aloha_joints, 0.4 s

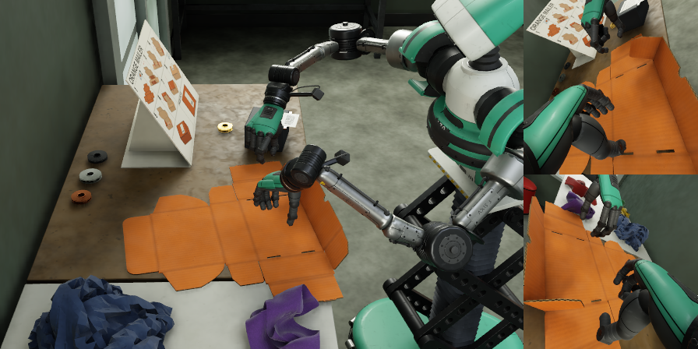R joints 75 65 -69 112 88 -46 -8, 519 -144 99, 12 16 -98, 62 76 20, 34, tips 16 13 110, 15 80 111, 6 44 75, -10 40 67, -21 39 60. L joints 54 19 -25 90 64 -94 -36, 545 71 99, 2 -3 -100, -27 96 -3, 54, tips 15 -13 125, 21 -82 126, 4 -83 126, -12 -83 122, -28 -88 109. Torso joints 239. Base. Camera 919 1228 1011, -23 -80 -56, -96 27 1
[0.951, 0.326, -0.439, 1.564, 1.119, -1.644, -0.636, 0.57, 0.015, -0.013, 0.125, 0.021, -0.082, 0.126, 0.004, -0.083, 0.126, -0.012, -0.083, 0.122, -0.028, -0.088, 0.109, 1.310, 1.133, -1.200, 1.950, 1.543, -0.798, -0.147, 0.35, 0.016, 0.013, 0.110, 0.015, 0.080, 0.111, 0.006, 0.044, 0.075, -0.010, 0.040, 0.067, -0.021, 0.039, 0.060, 0.239, 0.000, 0.000, 0.000]

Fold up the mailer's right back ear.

[0.719, 0.397, -0.441, 2.077, 0.765, -1.625, 0.041, 0.45, 0.015, -0.019, 0.125, 0.021, -0.074, 0.125, 0.004, -0.075, 0.125, -0.012, -0.075, 0.122, -0.027, -0.079, 0.109, 1.214, 0.994, -1.083, 1.517, 2.056, -0.843, -0.904, 0.35, 0.015, 0.014, 0.109, 0.015, 0.080, 0.111, 0.006, 0.044, 0.075, -0.010, 0.040, 0.066, -0.021, 0.039, 0.060, 0.238, 0.000, 0.000, 0.000]
